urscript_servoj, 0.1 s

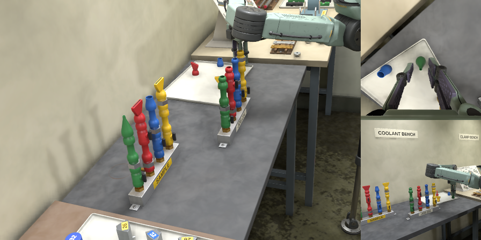R joints -26 104 89 114 77 85 54, 604 -238 38, 0 0 -100, -62 78 0, 35. Torso joints 618. Base. Camera 540 1376 717, 18 -84 -50, -98 -14 -12
servoj([-0.4528, 1.8151, 1.5481, 1.9884, 1.3369, 1.4895, 0.9383])
rq_move(180)
set_torso([0.618])
set_base([0.000, 0.000, 0.0000])

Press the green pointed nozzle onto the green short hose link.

servoj([-0.4471, 1.7969, 1.5781, 1.9950, 1.3662, 1.4684, 0.9305])
rq_move(254)
